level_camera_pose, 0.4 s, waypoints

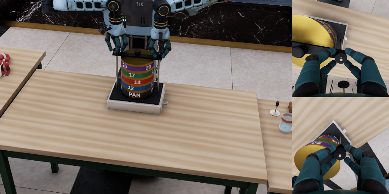R -112 865 1584, 0 100 0, -67 0 74, 18, tips 18 -18 131, 19 17 131, -19 18 131, -19 -18 131. L 84 866 1553, 0 100 0, 100 0 3, 19, tips 18 18 131, 19 -18 131, -19 -18 131, -19 18 131. Base. Camera 1145, 2 58 81, 100 -3 0
R472716646500600500433500574018t500500500i500500500m500500500r500500500 L521717638500600500600500503019t500500500i500500500m500500500r500500500 B500500500

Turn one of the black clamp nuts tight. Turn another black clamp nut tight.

R472716646500600500434500575008t500505500i500494500m500495500r500505500 L521717638500600500600500502010t500495500i500505500m500505500r500494500
